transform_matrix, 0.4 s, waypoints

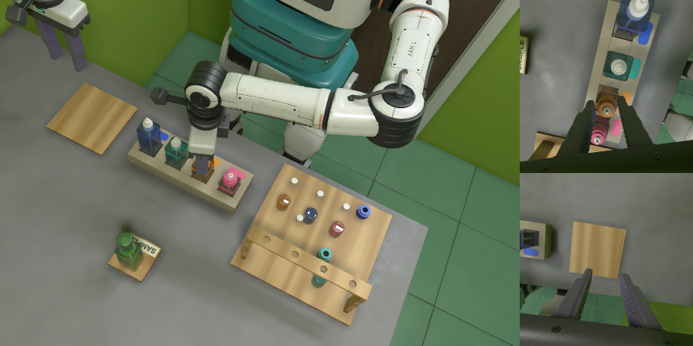R 433 -324 188, 0 0 -100, 6 -100 0, 47. L 441 10 102, 0 0 -100, -90 -44 0, 37. Base. Camera 869 256 1008, -46 -13 -88, -49 86 13
right matrix: 0.998 0.061 -0.002 0.433 0.061 -0.998 0.000 -0.324 -0.002 0.000 -1.000 0.188; gripper: 0.047
left matrix: 0.441 -0.897 0.001 0.441 -0.897 -0.441 0.002 0.010 -0.001 -0.002 -1.000 0.102; gripper: 0.037
base: 0.000 0.000 0.000

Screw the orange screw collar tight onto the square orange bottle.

left matrix: 0.912 -0.411 0.000 0.441 -0.411 -0.912 0.003 0.010 -0.001 -0.003 -1.000 0.102
